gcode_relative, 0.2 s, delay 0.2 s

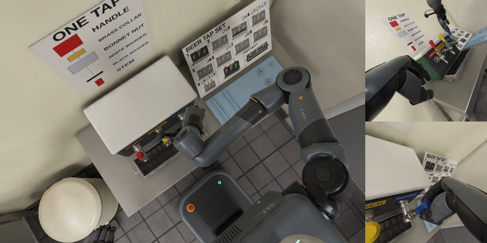R 457 -113 1062, 1 1 -100, 56 -83 0, 17, tips 16 30 124, 25 64 124, 6 62 124, -14 43 56. L 330 372 976, 37 -39 -84, -61 59 -54, 22, tips 17 -27 123, 25 -66 124, 6 -66 125, -14 -66 121. Base. Camera 316 44 2107, 15 -13 -98, -65 -76 0

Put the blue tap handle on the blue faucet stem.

T1 G91 G1 X-0.4 Y-0.5 Z1.1 A0.0 B-0.2 C-0.3 S23.2
T1 M100 (thumb) -0.2 -2.1 0.1
T1 M100 (index) 0.1 3.2 -0.1
T1 M100 (middle) 0.0 2.0 -0.1
T2 G91 G1 X0.0 Y0.0 Z0.0 A0.0 B0.0 C0.0 S22.2
